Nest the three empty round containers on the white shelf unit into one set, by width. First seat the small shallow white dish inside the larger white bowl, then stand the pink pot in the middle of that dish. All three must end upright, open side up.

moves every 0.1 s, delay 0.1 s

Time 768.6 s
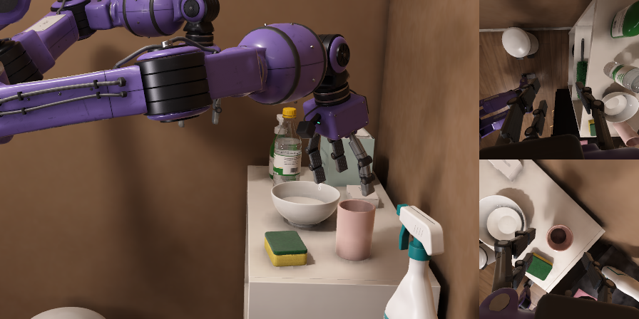C517 R552601547526596514549500413100e478544477 L477592630498600500598502518070e401541662

hold
R502505501
R504511502
R506520503
R508527504
R508530504
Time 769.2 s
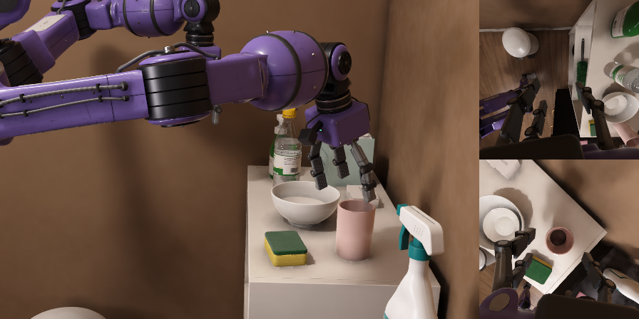C517 R555607548526596514548500413100e479549480 L477592630498600500598502518070e401541662

R508528504
R507524504
R506520503
R504514502
R502509501
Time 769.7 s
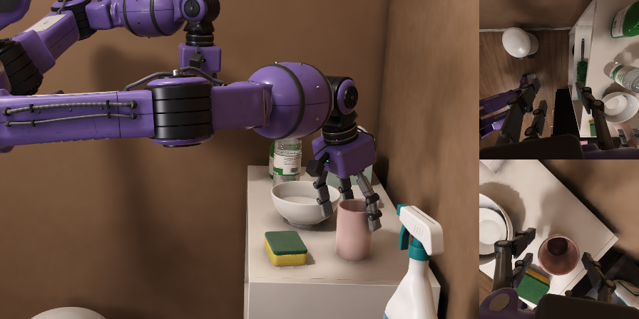C517 R558621550526596514548500413100e479557486 L477592630498600500598502518070e401541662

R501504501
hold
hold
R500499500500500500460
R500499500500500500460
R500500500500500500460
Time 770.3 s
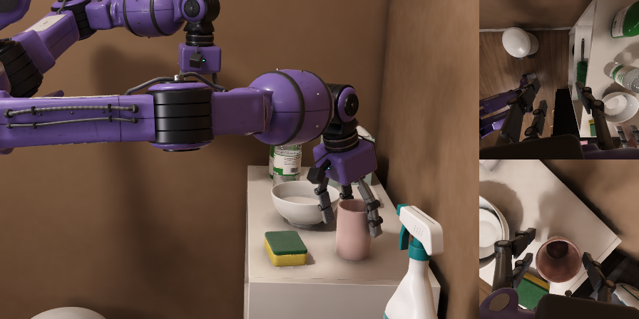C517 R559622550526596514549500413100e479557486 L477592630498600500598502518070e401541662

hold
R500500499500500500465
hold
R500500500
hold
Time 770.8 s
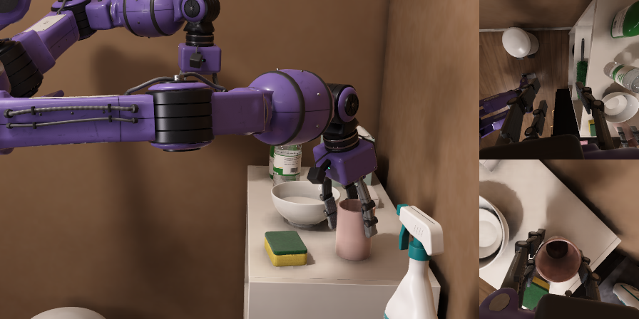C517 R559622550526596515549500413067e479557486 L477592630498600500598502518070e401541662

hold
hold
R500492500
R500482501
R499466503e498480502
R496457507e498474507
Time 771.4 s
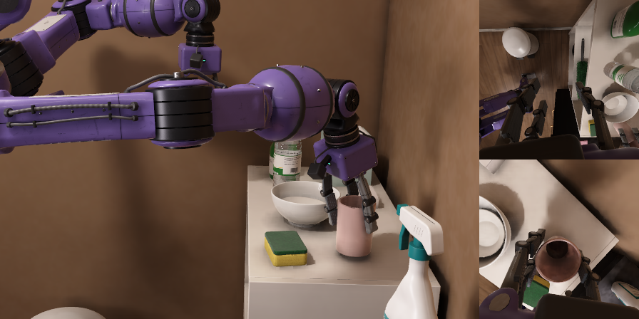C517 R559617550526596515549500413067e479553486 L478592630498600500598502518070e401541662

R489460520
R482472535
R479485545
R477495548
R477500547
